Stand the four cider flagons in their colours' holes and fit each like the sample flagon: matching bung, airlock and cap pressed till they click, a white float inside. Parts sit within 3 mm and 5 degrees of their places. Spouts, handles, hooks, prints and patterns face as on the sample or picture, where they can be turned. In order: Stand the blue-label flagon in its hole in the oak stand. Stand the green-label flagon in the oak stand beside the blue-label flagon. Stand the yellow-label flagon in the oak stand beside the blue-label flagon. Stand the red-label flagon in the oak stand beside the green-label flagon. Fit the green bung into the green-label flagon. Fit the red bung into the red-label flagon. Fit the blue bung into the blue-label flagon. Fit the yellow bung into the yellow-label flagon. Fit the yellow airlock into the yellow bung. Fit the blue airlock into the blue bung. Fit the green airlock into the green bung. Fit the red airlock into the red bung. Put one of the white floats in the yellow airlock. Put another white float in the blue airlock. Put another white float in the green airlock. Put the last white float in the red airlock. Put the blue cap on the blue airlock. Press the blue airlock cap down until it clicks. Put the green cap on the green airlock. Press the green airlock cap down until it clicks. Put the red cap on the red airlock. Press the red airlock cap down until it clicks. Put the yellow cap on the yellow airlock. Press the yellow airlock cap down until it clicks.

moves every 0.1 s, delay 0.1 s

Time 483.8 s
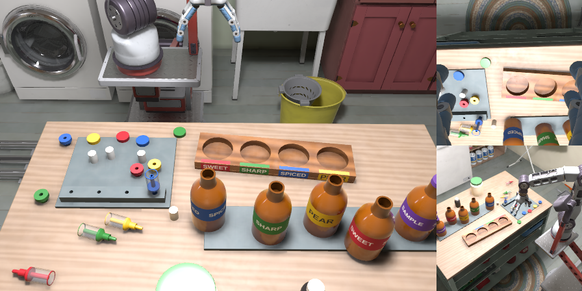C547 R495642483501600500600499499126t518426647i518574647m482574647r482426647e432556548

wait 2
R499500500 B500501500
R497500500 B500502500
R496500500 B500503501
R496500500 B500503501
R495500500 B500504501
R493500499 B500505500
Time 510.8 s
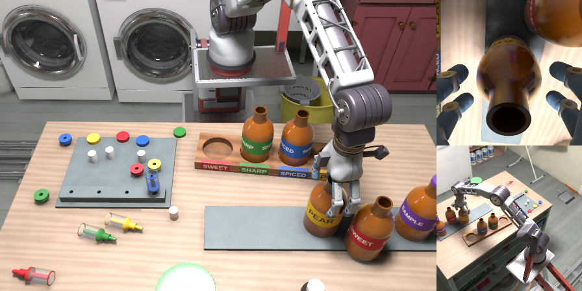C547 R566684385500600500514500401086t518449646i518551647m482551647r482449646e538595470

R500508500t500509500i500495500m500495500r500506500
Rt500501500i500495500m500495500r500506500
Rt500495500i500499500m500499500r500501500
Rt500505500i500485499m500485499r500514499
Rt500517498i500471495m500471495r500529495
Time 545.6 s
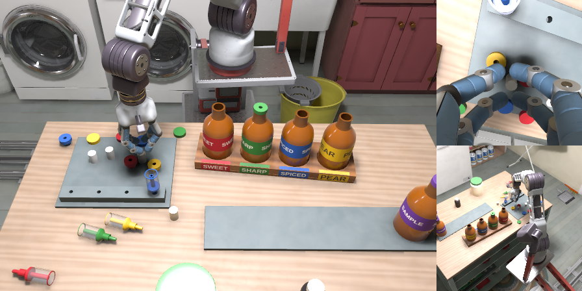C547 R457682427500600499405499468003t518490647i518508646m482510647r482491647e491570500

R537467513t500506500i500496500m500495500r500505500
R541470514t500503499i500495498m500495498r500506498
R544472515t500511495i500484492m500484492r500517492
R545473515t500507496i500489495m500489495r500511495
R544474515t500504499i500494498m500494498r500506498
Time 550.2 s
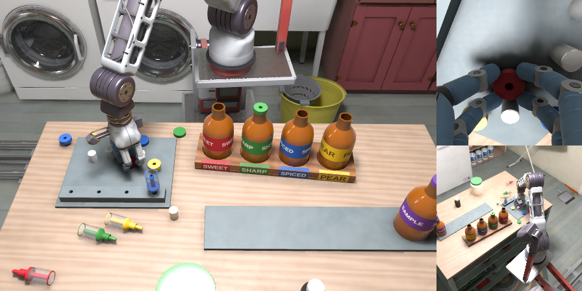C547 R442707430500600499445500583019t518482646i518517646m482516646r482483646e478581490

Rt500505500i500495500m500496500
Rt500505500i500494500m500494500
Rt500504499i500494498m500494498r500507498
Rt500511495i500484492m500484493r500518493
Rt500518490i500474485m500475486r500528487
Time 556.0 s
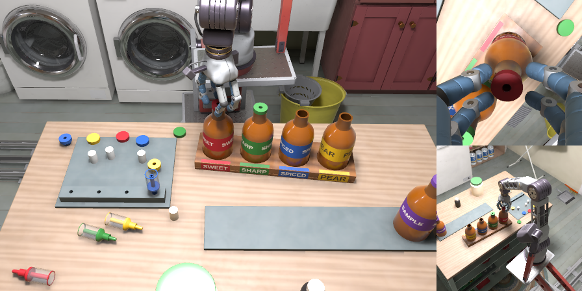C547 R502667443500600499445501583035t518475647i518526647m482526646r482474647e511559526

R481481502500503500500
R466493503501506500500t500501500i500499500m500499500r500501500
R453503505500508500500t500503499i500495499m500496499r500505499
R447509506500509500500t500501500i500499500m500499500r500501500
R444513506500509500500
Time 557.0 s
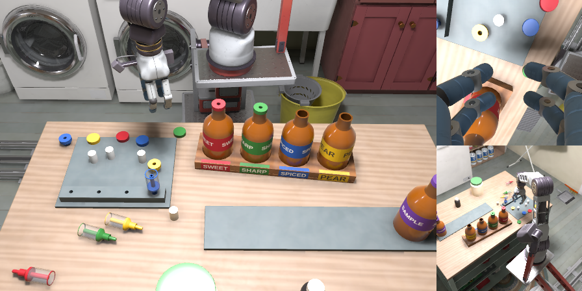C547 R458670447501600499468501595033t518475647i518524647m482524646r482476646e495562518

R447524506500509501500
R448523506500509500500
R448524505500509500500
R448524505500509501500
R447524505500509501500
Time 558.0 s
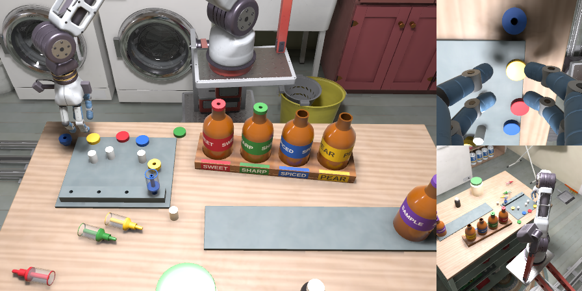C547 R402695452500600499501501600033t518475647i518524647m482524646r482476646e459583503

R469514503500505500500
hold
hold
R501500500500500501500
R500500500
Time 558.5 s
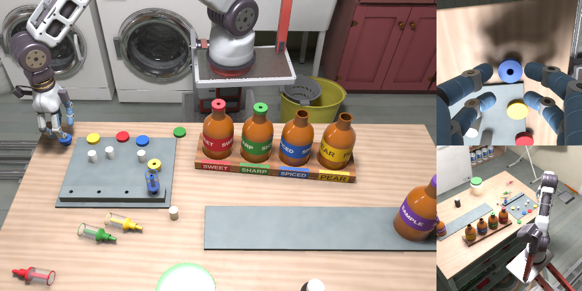C547 R391699453500600499507500600033t518475647i518524647m482524646r482476646e454587502

R500501500
R500508500
R501516501500501501500
R500519501
R500517501t500502500i500498500m500499500r500501500
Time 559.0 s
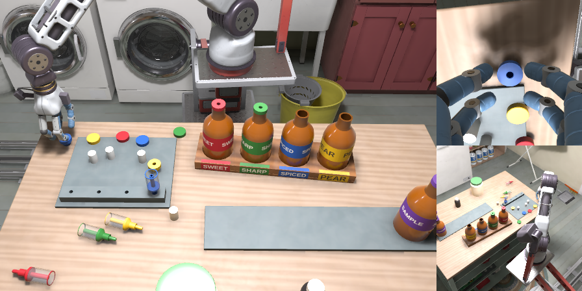C547 R391704453499600500508501600033t518475647i518524647m482524646r482476646e453589501

R500514500t500505500i500494500m500495500r500505500
R500510500t500508500i500491500m500492500r500508500
R500506500t500505500i500494500m500490500r500510500
Rt500505500i500494500m500496500r500505500
Rt500504500m500496500r500504500
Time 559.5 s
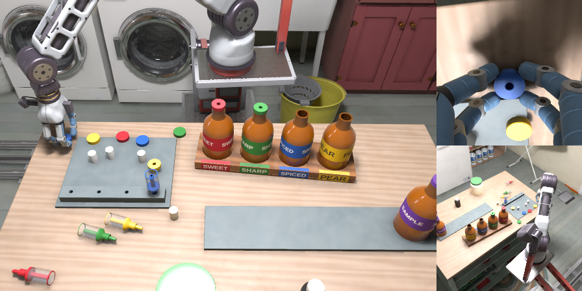C547 R391709453499600500508501600019t518483647i518517647m482517646r482484647e451591500

Rt500505498i500492497m500494497r500506497
Rt500510495i500484492m500485493r500516493
Rt500515492i500475487m500477488r500524488
Rt500515493m500479490
Rr500523489
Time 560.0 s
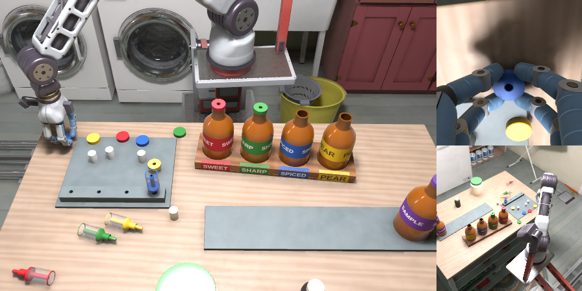C547 R391709453499600500508501600010t519487645i518513645m482513644r482486645e451591500

R501498500m500480491
R504488499500499500500i500477489r500524488
R510478497t499514493i500476488m500479490
R523473493500497500500t499515493r500525487
R536474489500495500500i500475488m500478489
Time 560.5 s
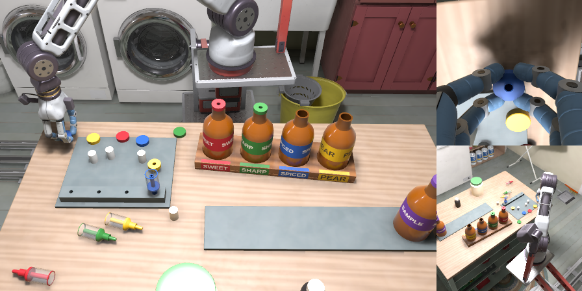C547 R394703452499600499507501600009t519488645i518512645m482512644r482487645e456586501

R545475487500493500500
R548476485500493500500
R550477485500493499500
R551477485500493499500
R551477485500492499500
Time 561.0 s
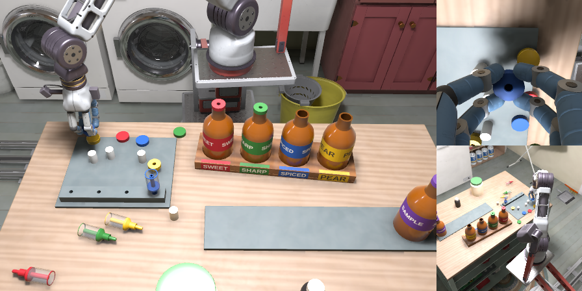C547 R419691446499600499495501600009t519488645i518512645m482512644r482487645e473575504

R550477485500492500500
R550477485500493500500
R550476485500493499500
R550477485501493499500
R550477485500493499500
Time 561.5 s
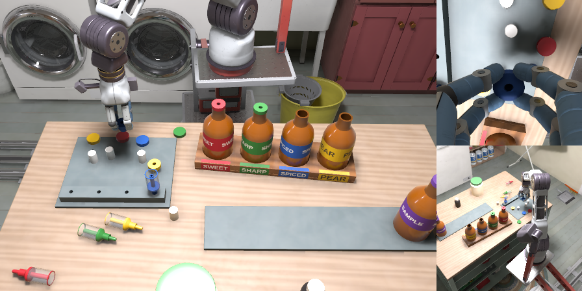C547 R445678438499600499481501598009t519488645i518512645m482512644r482487645e489567508

R550477485500493499500
R550476486500493499500
R550477485500493500500
R550477485500492500500
R550478486500492499500
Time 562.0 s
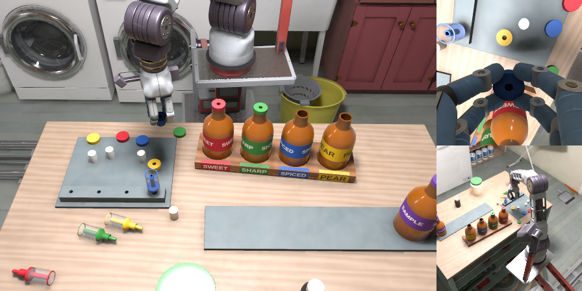C547 R472666431499600499468500595009t519488645i518512645m482512644r482487645e501563512

R550479488500493499500
R551482490500493499500
R552485492500493500500
R552487496500493500500
R552490499500493499500
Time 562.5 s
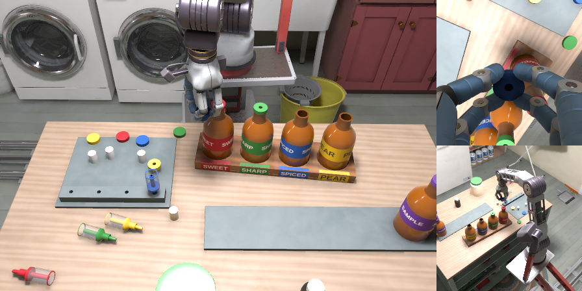C547 R496657426499600499457500590009t519488645i518512645m482512644r482487645e508562514

R552494502500493499500
R553497505500493499500
R554500508500492499500
R554502511500492499500
R555505513500493500500
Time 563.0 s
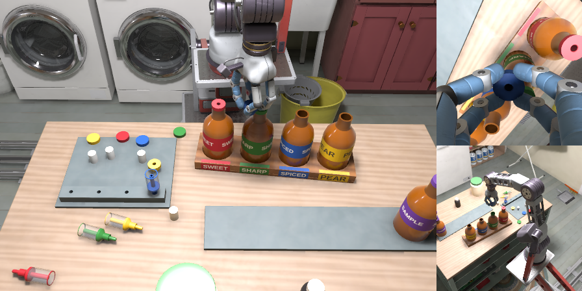C547 R527654429500600499444500583009t519488645i518512645m482512644r482487645e517561518

R555506515500493500500m500479490r500526487
R555507515500493499500
R551506514500493499500
R532504509
hold
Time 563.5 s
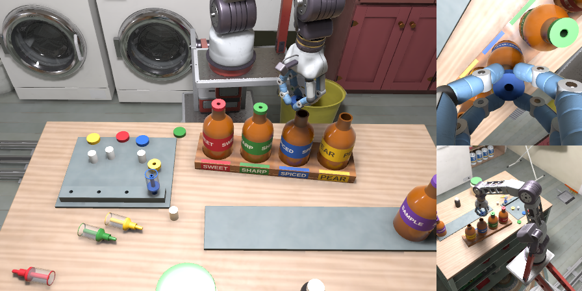C547 R554657437499600499434500575009t519488645i518512645m482512645r482487645e524561519

R500500500
hold
R500501500
R499507500501500499500
R499513501
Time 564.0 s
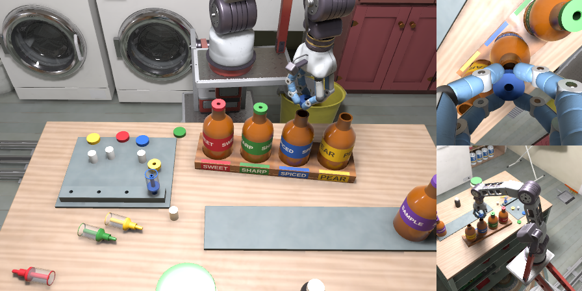C547 R555658437500600499434501575009t519488645i518512645m482512645r482487645e524561519

R499515501
R500513501
R500512500
R500512500
R500513500
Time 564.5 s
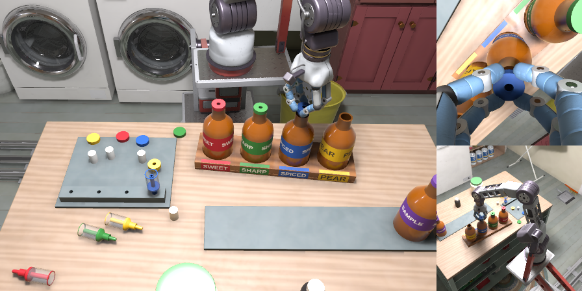C547 R555665437501600500434501575009t519488645i518512645m482512645r482487645e525562516

R500515500
R500516500
R500518500i500475487m500477489r500524488
R500514500
R500514500
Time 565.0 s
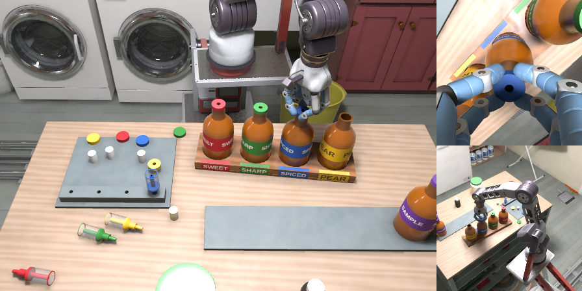C547 R555668437501600499434501575008t519488644i518512645m482512644r482487644e525562515

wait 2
R500512500t500507497i500487495m500488495r500513495
R500510500t499500500i500499500m500499500r500501500
R500507500t500499500i500500501m500501500r500500501
R500505500i500500501r500499500
R500502500t500499500i500500499
R500499500t500499500i500500499m500501500r500500499
Rt500495500i500504499m500505500r500496500
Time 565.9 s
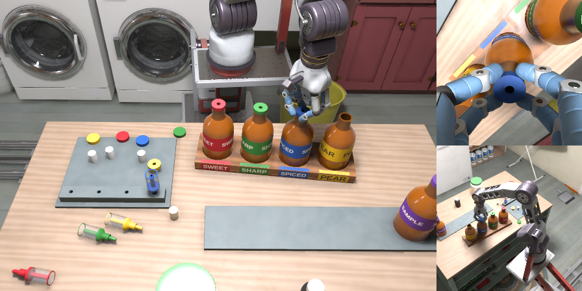C547 R555668437501600500434500575013t519486644i518515645m482514644r482485645e525562515

Rt499492501i500507501m500508501r500493501
Rt499490502i500508502m500509502r500492502
Rt500495502i500505502m500505502r500495502
R500497500r500498501
R499487500500499500500
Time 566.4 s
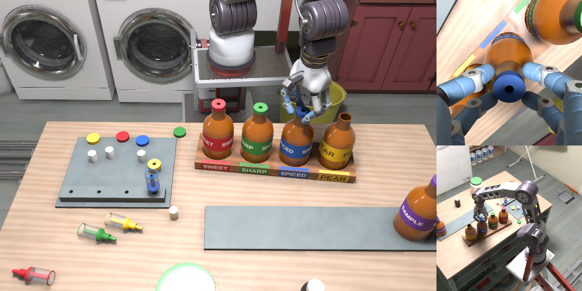C547 R555668437501600500434500575030t518477646i518523647m482523646r482477647e525562515

R496477499500498500500
R484477496500494500500
R470484493500489500500t500498500i500501500m500501500r500498500
R458492490500484500500
R452496488500481500500
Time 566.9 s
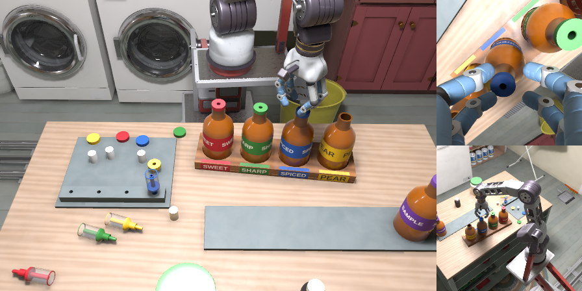C547 R546659435501600500426501567031t519476647i518523647m482523647r482477647e521561518

R449498487500480500500i500501500m500501500
R448498488500480501500
R448499488500480501500
R449498488500480500500
R450500489500480500500
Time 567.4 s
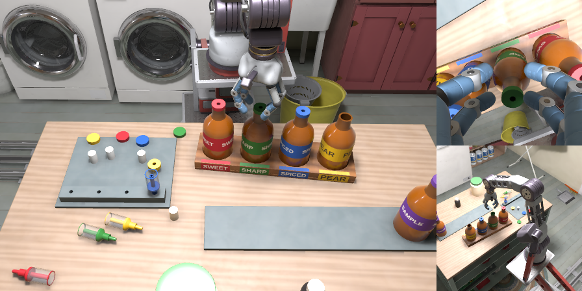C547 R520658428501600500407501536033t519475647i518524647m482524647r482475647e514562515

R452503490500480501500
R453507491500480501500
R455511494500480501500
R457516496499480500500
R460520497499480500500
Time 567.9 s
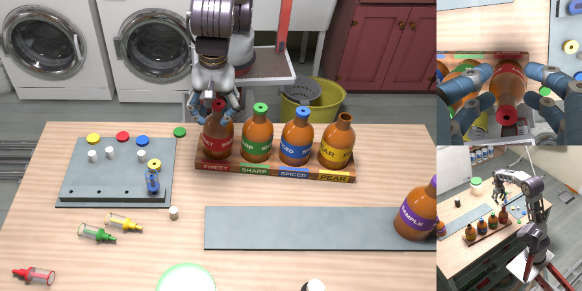C547 R495661424501600500400501501033t519475647i518524647m482524647r482475647e507564509

R462525500500480500500
R464529502500480501500
R466534504500480501500
R468538505500480500500
R469541507500480500500
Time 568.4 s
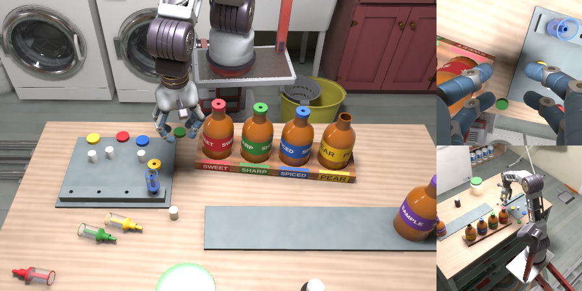C547 R476676424500600500406500465033t519475647i518524647m482524647r482475647e498568501

R469541507499480500500
R470542508499480501500
R472540507500482501500
R483525505500488500500
R494509502
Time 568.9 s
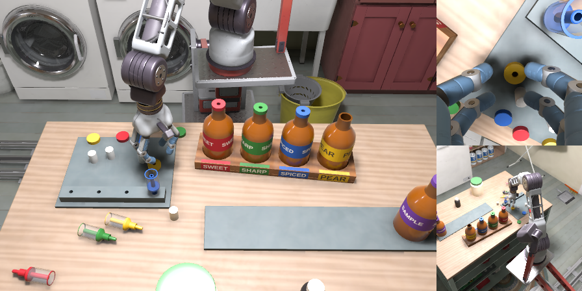C547 R460697427500600500423500436033t519475647i518524647m482524647r482475647e489575493

hold
hold
R499508500
R498516500500501501500
R498519500
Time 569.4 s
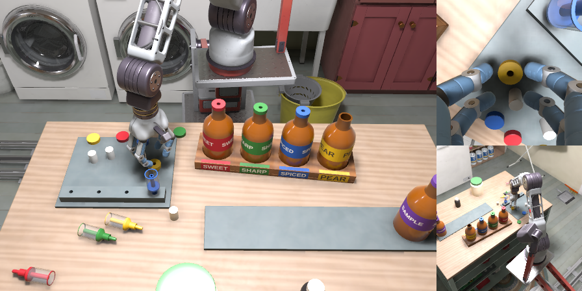C547 R460700427500600500425500434033t519475647i518524647m482524647r482475647e488576492

R500515500t500502500i500498500m500498500r500502500
R500513500t500505500i500494500m500495500r500505500
R500511500t500509500i500491500m500491500r500509500
Rt500505500i500494500m500495500r500505500
Rt500505500i500494500m500495500r500505500
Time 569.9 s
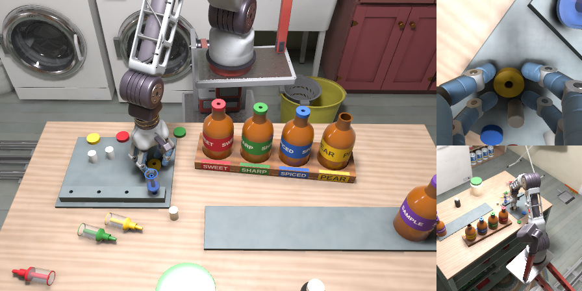C547 R459707427500600500424500435021t519482647i518518647m482519647r482481647e486579488

R500500501t500501499i500498499m500498499r500502499
Rt500509497i500487495m500487495r500513495
R500500500t500516494i500478490m500477490r500523490
Rt500520491i500473486m500472486r500528486
Rm500475487r500525487
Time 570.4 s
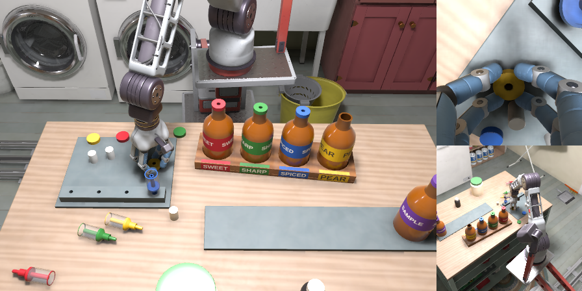C547 R459707427500600500424500435011t519486646i518512645m482513645r482486645e486579488

Rr500524488
R501498500
R503488499t498516492
R508476498m500476488
R520470494
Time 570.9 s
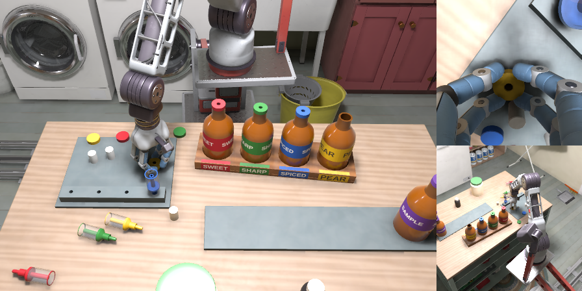C547 R460704427500600500424500435008t520487645i518512645m482512645r482487645e488577491

R532470491
R540470488
R543469488
R545470487
R546470487
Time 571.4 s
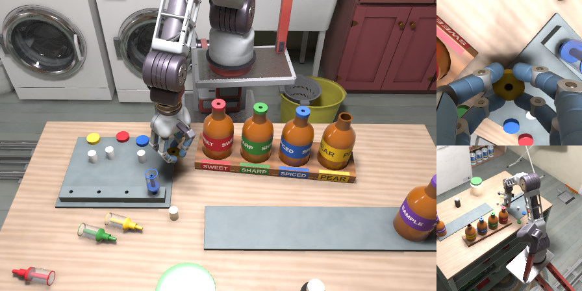C547 R479688422499600500424499435008t519487645i518512645m482513645r482487645e500570497

R546470487
R545469487
R545471488
R546473490
R546475493
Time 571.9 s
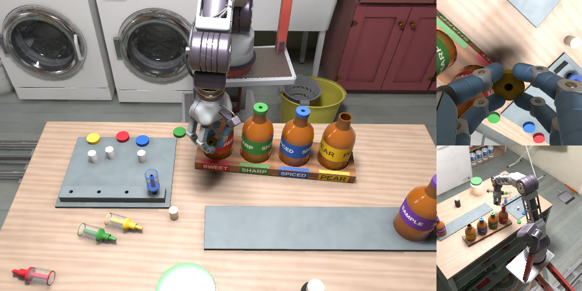C547 R503672416499600500424499435008t519487645i518512645m482513645r482487645e510568500

R547477496
R548480499
R549483502
R549486505
R550489509
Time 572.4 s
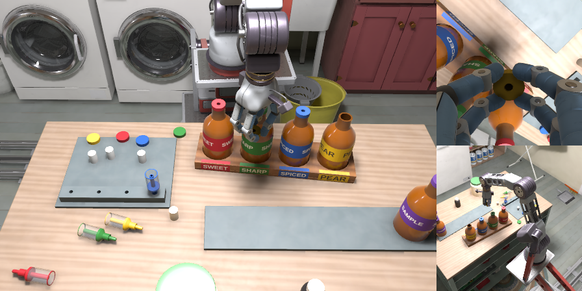C547 R528661416500600500424500435008t519487645i518512645m482513645r482487645e519566504

R550492512
R551495515
R552497517i501476488m501476488r501524488
R552498519
R552498519
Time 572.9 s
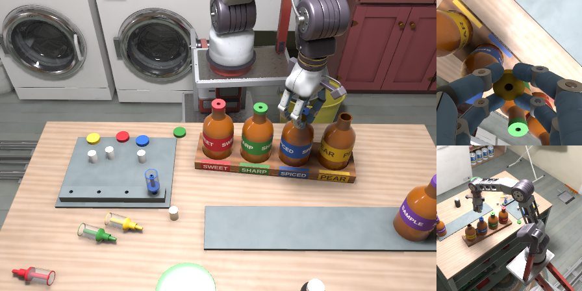C547 R555658424500600500424500435008t519487645i518511645m482513645r482487645e527565508

R552498519
R553498519
R549499518
R531499512
R511500505
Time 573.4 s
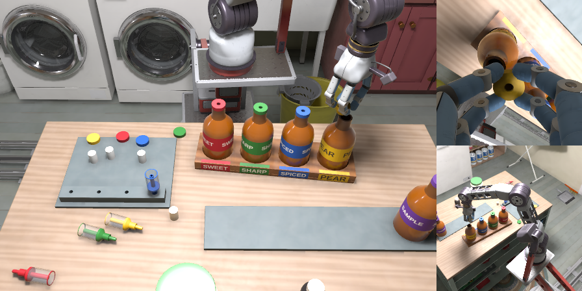C547 R581657434500600500424500435008t519487645i518511645m482513645r482487645e536566511

hold
hold
R499507500
R499513500500500499500
R499515500
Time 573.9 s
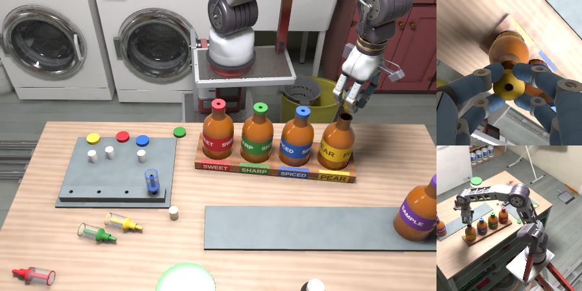C547 R582659435500600500424500435008t519487645i518511645m482513645r482487645e536566510

R500512500
R500512500
R500512500
R500512500t499517491i501477488m501476488r501524488
R500515500
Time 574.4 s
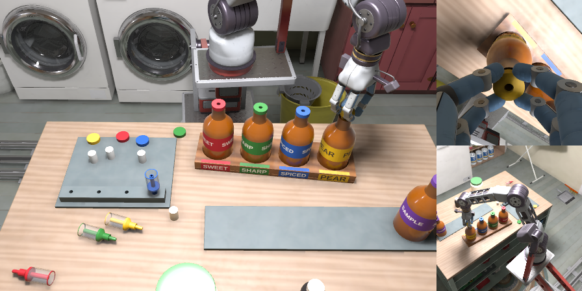C547 R582665435501600500424501435008t519488645i518511645m482513645r482488645e537567509

R500516500
R500518500t499516492i500476487r500524488
R500517500
hold
hold
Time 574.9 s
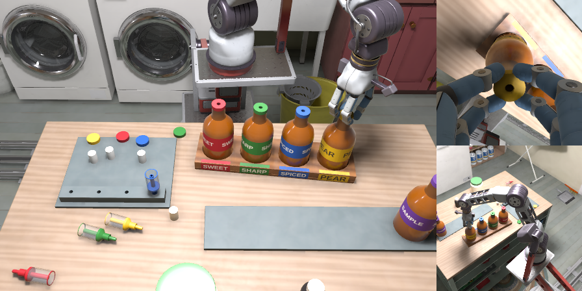C547 R582667435501600500424501435008t520488644i518512645m482513645r482488643e537567508

R500512499t499508497i500487495m500487495r500512496
R500510499t500501500i500499500m500499500r500501500
R500507500t500499500i500501500m500501500r500500501
R500505500r500500501
R500503500t500499500r500500499
R500499500i500501500m500501500r500500499
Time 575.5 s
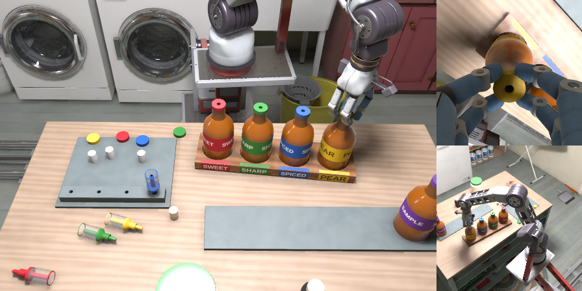C547 R582668435501600500424501435012t520486645i518514645m482515645r482486644e537567508

Rt500495500i500505500m500504500r500496500
Rt499492501i500508501m500507501r500492502
Rt499491501i500510501m500508501r500490502
Rt499495501i500506501m500505501r500493502
R500498499m500502501r500498502
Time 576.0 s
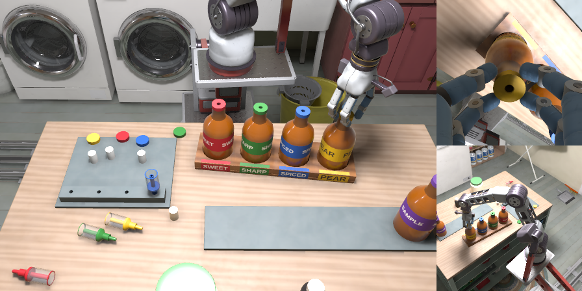C547 R581667435501600500424501435028t519478646i518522646m482522646r482478645e537567508

R499487499i500500501
R495478497499502500500
R484481490499509500500
R472492480499516499500t500498501i500502500m500502500r500497500
R461502473499521499500t500496501i500505500m500505500r500495500
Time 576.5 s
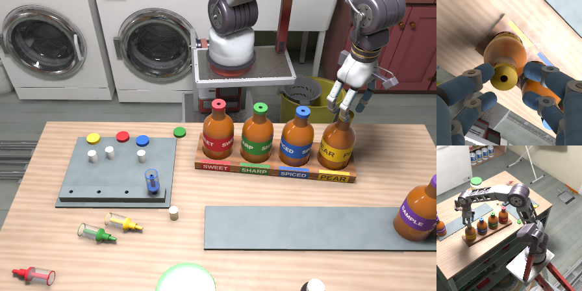C547 R577661431501600499419500441030t519477646i518523647m482523647r482477647e534566509

R455507470499524499500
R453509468498525499500t500497500i500503500m500503500
R452509468498525499500
R452510469498525499500
R452511470498526499500
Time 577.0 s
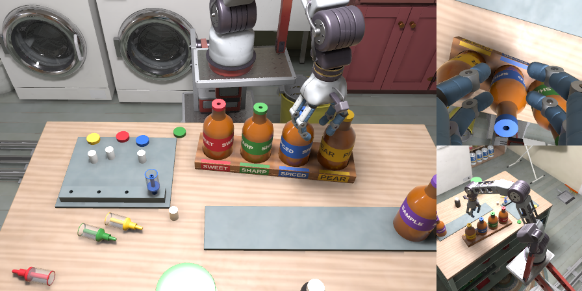C547 R554664415503600496402502481039t519472647i518527647m482527647r482472647e526569500

R452511471498526498500
R451512473499525498500
R450513475499525498500
R450513476498525498500
R449514477498525498500
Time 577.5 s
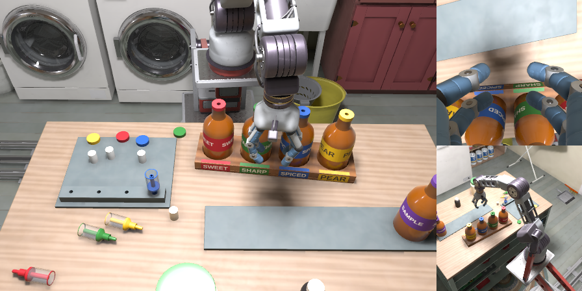C547 R528670400504600493404506528040t519472647i518527647m482527647r482472647e517574490

R449515479499525498500
R449517481499525497500
R448517482499525497500
R447517483499525497500
R448518483499526497500
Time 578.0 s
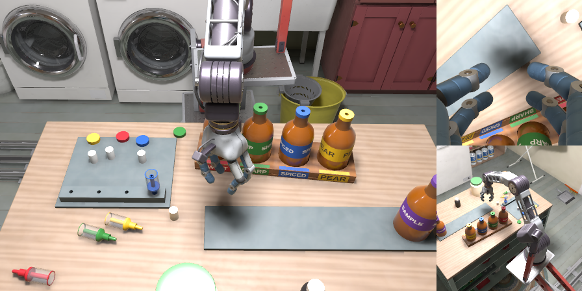C547 R501679389506599489427511567040t519472647i518527647m482527647r482472647e505581481

R448517483499526497500
R448518483499525497500
R447518484499525497500
R447518484499525497500
R448517486499525497500
